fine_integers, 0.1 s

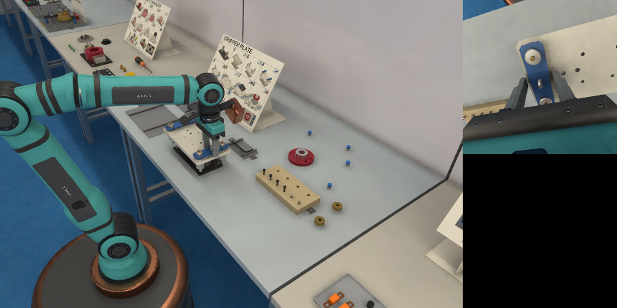R 425 -27 951, 0 0 -100, -21 98 0, 48. Base. Camera 110 -1021 1700, 29 75 -59, 93 -37 -1
42466,-2687,95109,-3374,31230,20,4801,0,0,0

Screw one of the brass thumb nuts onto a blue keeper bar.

42480,-2638,95607,-3370,31209,24,4801,-3,-22,1
